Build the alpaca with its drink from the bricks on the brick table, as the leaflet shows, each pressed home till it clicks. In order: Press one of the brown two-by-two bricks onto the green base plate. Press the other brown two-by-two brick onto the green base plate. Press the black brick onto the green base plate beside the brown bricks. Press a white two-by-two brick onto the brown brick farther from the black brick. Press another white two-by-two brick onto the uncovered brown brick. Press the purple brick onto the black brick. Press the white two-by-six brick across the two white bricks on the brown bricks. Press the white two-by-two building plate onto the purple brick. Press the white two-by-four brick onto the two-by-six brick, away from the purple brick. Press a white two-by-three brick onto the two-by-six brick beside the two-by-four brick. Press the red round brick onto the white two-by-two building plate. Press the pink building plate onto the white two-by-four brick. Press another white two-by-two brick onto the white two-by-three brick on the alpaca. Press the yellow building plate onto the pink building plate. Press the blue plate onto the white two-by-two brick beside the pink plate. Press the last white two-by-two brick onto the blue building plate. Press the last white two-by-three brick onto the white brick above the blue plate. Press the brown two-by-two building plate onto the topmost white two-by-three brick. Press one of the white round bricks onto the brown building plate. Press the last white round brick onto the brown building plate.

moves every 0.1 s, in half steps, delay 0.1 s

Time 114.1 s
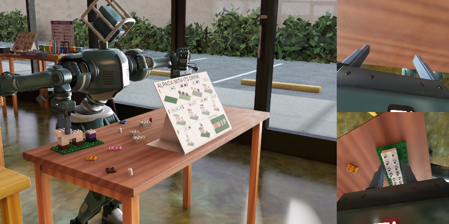C514 R400606596499600499428500570040e333565627 L521597759500600500436500424110e509560831

R514460518
R530454536500502500500
R550462556
R564480573502502500507
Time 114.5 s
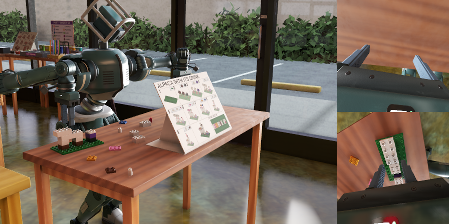C514 R404597601499600498429501571040e335562625 L521597759500600500436500424110e509560831

R571492582502504500500
R571498582
R571502582502504498500e560452468
R572506580502504498500e570448469
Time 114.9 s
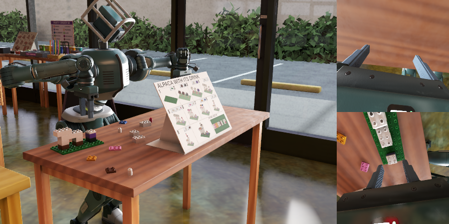C514 R419595619499600499430500572047e344554619 L521597759500600500436500424110e509560831

R573508582500504498500e580444470
R573512582500504498500e591442476
R572512580502504498500
R574512580502504498500
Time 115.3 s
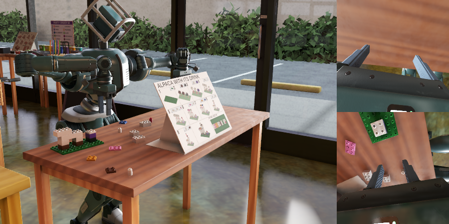C514 R435597637499600499433500574047e362542612 L521597759500600500436500424110e509560831

R573512582502504498500
R573514582500504498500
R574516580500504498500e621468515
R574518580502504498500e622472527
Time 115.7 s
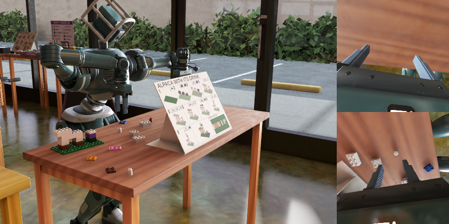C514 R450600656499600499435500576047e388533611 L521597759500600500436500424110e509560831

R572520580
R572522578500502498500
R568528574500504498500
R561534567
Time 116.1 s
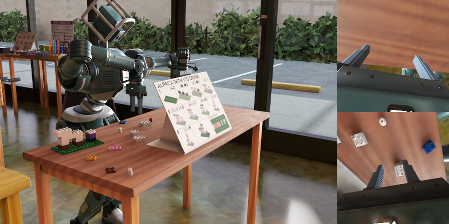C514 R465605673499600500437500577047e414529619 L521597759500600500436500424110e509560831

R543534545
R525530527
R513524511e519506512
R506516503
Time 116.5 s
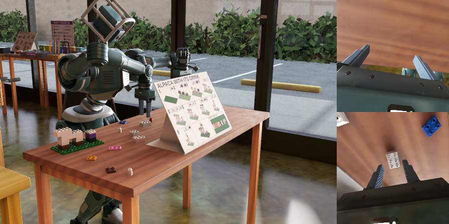C514 R473612683500600500437500578047e429532626 L521597759500600500436500424110e509560831

hold
R500502500
hold
hold
R498508500
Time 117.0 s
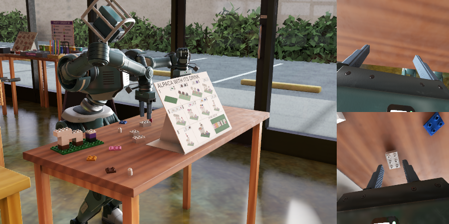C514 R473613683500600500437500578047e430532627 L521597759500600500436500424110e509560831

R498518500
R498526500
R498530500
R498526500
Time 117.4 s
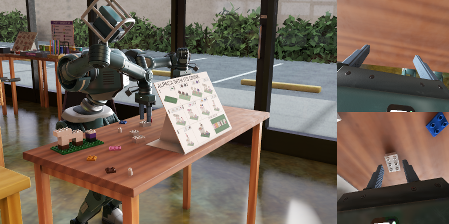C514 R473618683500600500438500578047e431534627 L521597759500600500436500424110e509560831

R498520500
R500514500
R500508500
hold
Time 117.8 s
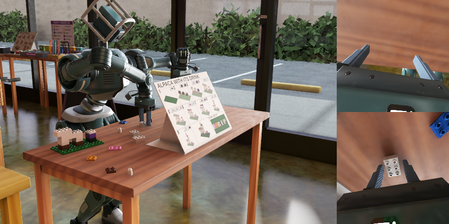C514 R473621683500600500437500578047e432536627 L521597759500600500436500424110e509560831

hold
R500500498500502500460
R502500498500502500460
R502500500500500500460
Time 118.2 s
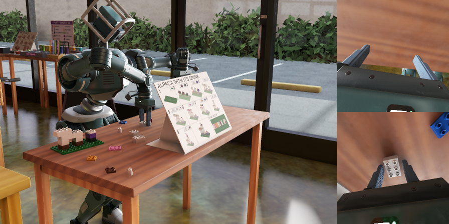C514 R473622683500600500438500579041e432537627 L521597759500600500436500424110e509560831

R500500502500500500463
hold
hold
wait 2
R500488500
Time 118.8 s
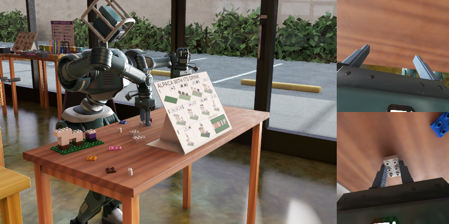C514 R473622683500600500438500579030e432537627 L521597759500600500436500424110e509560831

R498474498
R488458485500498500500
R473446469
R457444451500498500500
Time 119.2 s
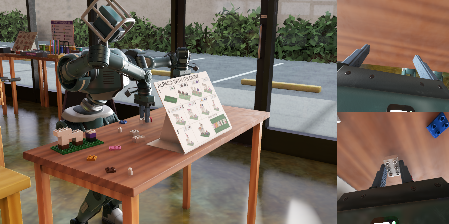C514 R472616681500600500438500578030e429534625 L521597759500600500436500424110e509560831

R445452436500496502500e408476460
R438460427500496502500
R436466425500496500500
R434472424500496500500
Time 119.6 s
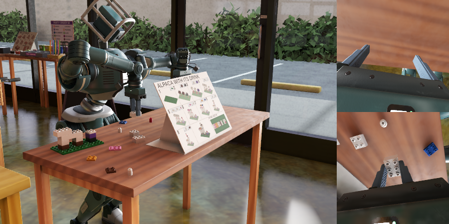C514 R461605668500600500436500577030e409529617 L521597759500600500436500424110e509560831

R434476422500496502500
R434478420500496502500e384518489
R434480420498496502500
R432482420498494502500
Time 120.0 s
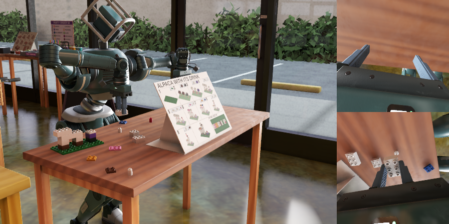C514 R447600651501600501433500575030e383533611 L521597759500600500436500424110e509560831

R432484420
R433484418500496502500
R433484418500496502500
R433486418498496502500
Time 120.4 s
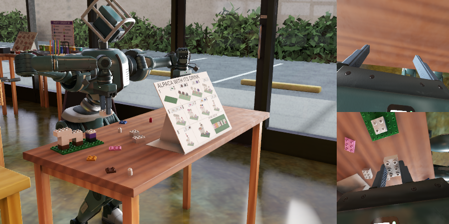C514 R432596633501600500431500572030e359543613 L521597759500600500436500424110e509560831

R433488418498496502500
R434492418498496502500
R436498421
R447508436500498502500
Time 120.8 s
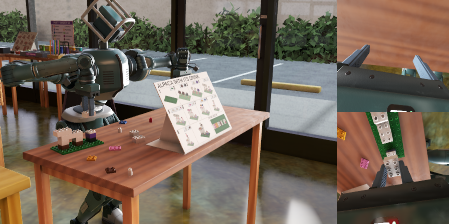C514 R418593616500600500428500570030e344554619 L521597759500600500436500424110e509560831

R461520453
R481524474
R495520491498500500500
R500512498
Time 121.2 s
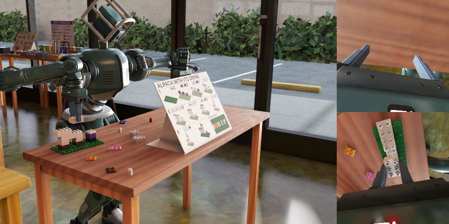C514 R409596605500600500428500569030e338559622 L521597759500600500436500424110e509560831

hold
hold
hold
R500504502
R498508502502500500500
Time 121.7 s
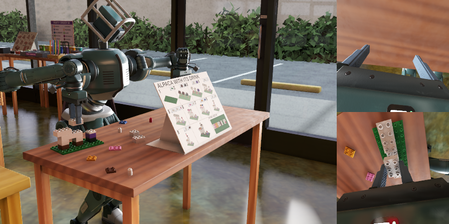C514 R409598605500600500428500569030e338559623 L521597759500600500436500424110e509560831

R498518502
R498524500
R496520496
R495514493
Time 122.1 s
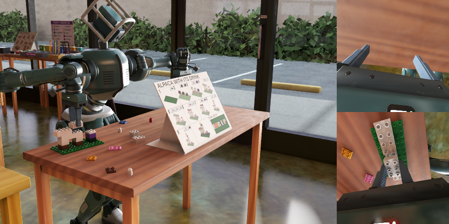C514 R409601605500600500428500569030e337560623 L521597759500600500436500424110e509560831

R496510496
R500508500
R500508500
R500508500
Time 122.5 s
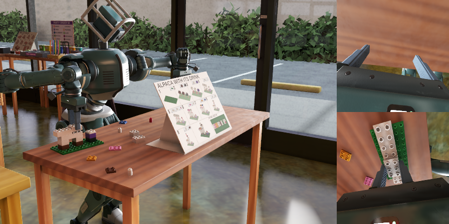C514 R408604604500600500428500569030e336561624 L521597759500600500436500424110e509560831

R500508500
R500508500
R500514500
R500522500
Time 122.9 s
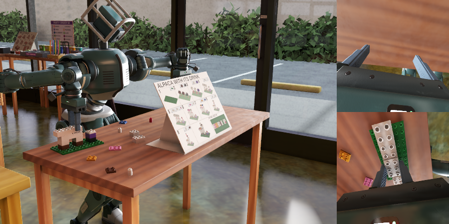C514 R408605604500600500428500569030e336561624 L521597759500600500436500424110e509560831

R500524500
R500526500
R500528500
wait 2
R500514500
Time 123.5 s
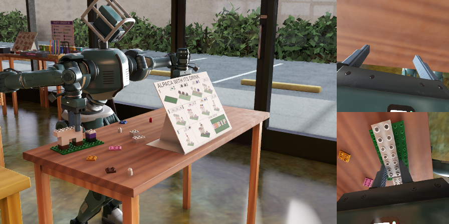C514 R408606604500600500428500569030e336561624 L521597760500600500436499424110e509560831

R500504500502500500510
R500500500
hold
hold
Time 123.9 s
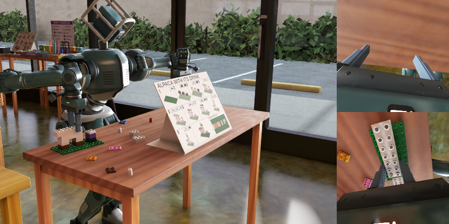C514 R408606604500600501428499569040e336561624 L521597759500600500436500424110e509560831

hold
hold
R500490500
R502476504
R512460515
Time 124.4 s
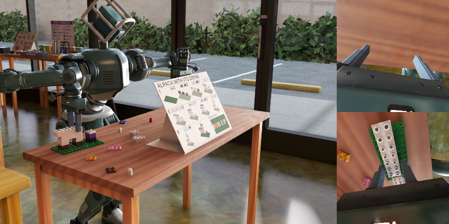C514 R408605604500600501428499569040e336561624 L521597759500600500436500424110e509560831

R525454531
R542462555
R554478572500500500491
R562492579
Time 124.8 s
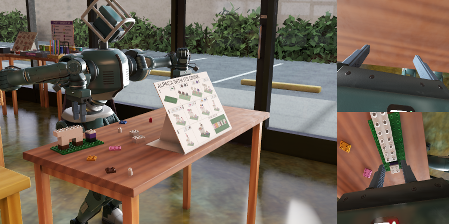C514 R413596611500600501428500569040e340557621 L521597759500600500436500424110e509560831

R563498583
R563502583e568452471
R563504583
R564506581
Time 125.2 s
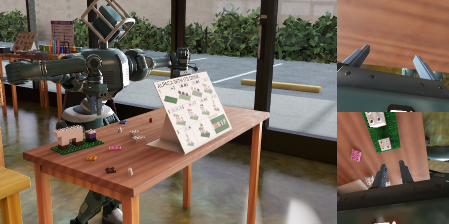C514 R427595630500600500428500569031e354548614 L521597759500600500436500424110e509560831

R564510581500500500500
R565510584
R565510584e613460496
R566512582e616460509
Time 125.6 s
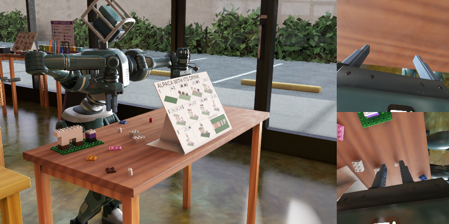C514 R440597648499600500428500569031e376539610 L521597759500600500436500424110e509560831

R564512581
R566512582500500498500
R566514582
R566516582
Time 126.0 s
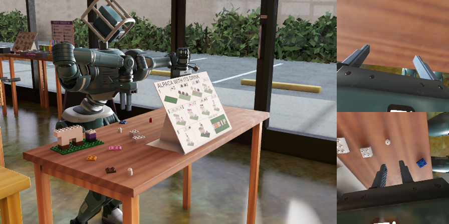C514 R454600666499600500428500569031e402531614 L521597759500600500436500424110e509560831

R566518582e607490552
R564522579
R562524579
R559528571
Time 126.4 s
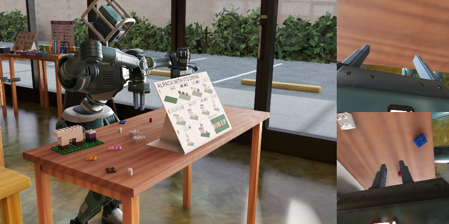C514 R467604685499600500428500569031e426530625 L521597759500600500436500424110e509560831

R552532562
R535532544
R519530524
R511522509
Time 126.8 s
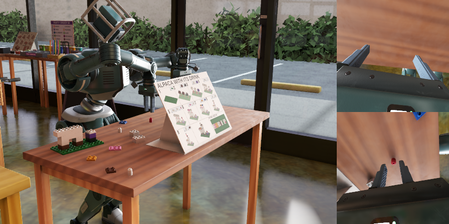C514 R478610698499600500428499569031e441534636 L521597759500600500436500424110e509560831

R504514502
R500506500
R500502500498500500500
hold
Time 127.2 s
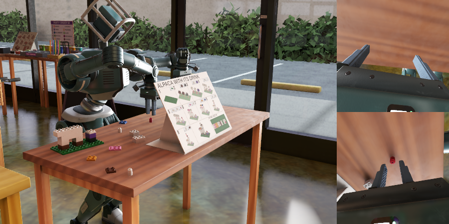C514 R479614700500600500428500569031e443536638 L521597759500600500436500424110e509560831

hold
R498508498
R498518498
R498526498502502500500
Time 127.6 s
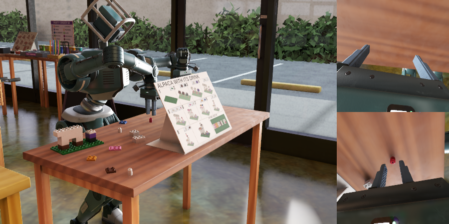C514 R479614700500600499428500569031e443536638 L521597759500600500436500424110e509560831

R498528498
R500524498500500498500
R500518500
R500512502
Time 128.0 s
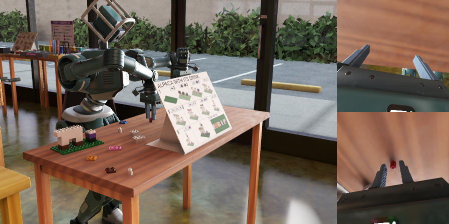C514 R479620699500600500428500570031e444539638 L521597759500600500436500424110e509560831

R500508500
Re500496502
hold
hold
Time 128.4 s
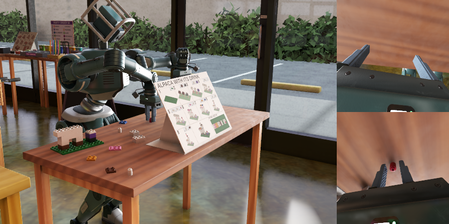C514 R479622699501600500428500570031e445539638 L521597759500600500436500424110e509560831

R500500500500500500469
hold
hold
hold
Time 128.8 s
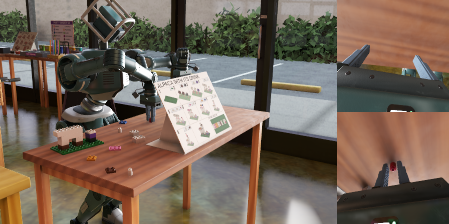C514 R479622699501600500428500570017e444539638 L521597759500600500436500424110e509560831

hold
hold
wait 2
R500488500
R496472496
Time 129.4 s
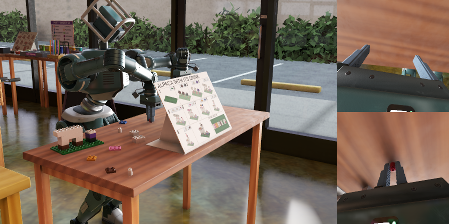C514 R479622699500600500428500570014e445539638 L521597759500600500436500424110e509560831

R484458478
R469448456
R455452435
R444460419500500502500
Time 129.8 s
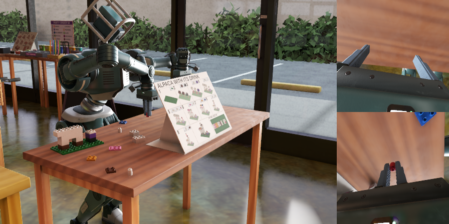C514 R474612692501600500428501570014e438534633 L521597759500600500436500424110e509560831

R439470413
R437476413500500502500e396492442
R437480413e389496450
R438482409500500502500e382506457
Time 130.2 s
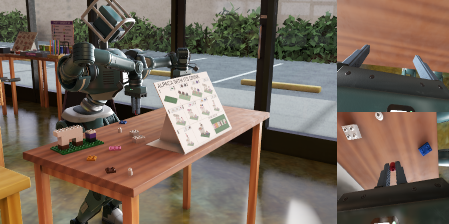C514 R461605673501600500428500570014e417531619 L521597759500600500436500424110e509560831

R438484409e381516467
R438486409e378522475
R438488409e379528485
R436488408e382532497
